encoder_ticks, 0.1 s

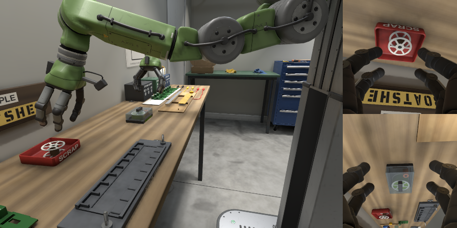R joints -4 9 47 55 73 -139 -114, 567 -79 104, 1 33 -94, -100 3 0, 86, tips 18 -51 146, 18 51 147, -18 51 147, -18 -51 147. L joints 16 11 53 44 149 103 53, 653 354 106, 36 7 -93, -20 98 0, 50, tips 18 33 147, 18 -33 146, -18 -32 147, -18 32 147. Torso joints 769. Base. Camera 265 746 267, 22 -93 -31, -97 -23 -1
2001,2153,2582,2675,2882,472,749,86,18,-51,146,18,51,147,-18,51,147,-18,-51,147,2230,2168,2650,2544,3746,3226,2654,50,18,33,147,18,-33,146,-18,-32,147,-18,32,147,769,0,0,2048

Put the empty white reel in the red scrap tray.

2001,2157,2578,2673,2880,475,747,86,18,-51,146,18,51,147,-18,51,147,-18,-51,147,2231,2147,2674,2557,3733,3254,2641,51,18,33,147,18,-34,146,-18,-34,146,-18,33,147,769,0,0,2048
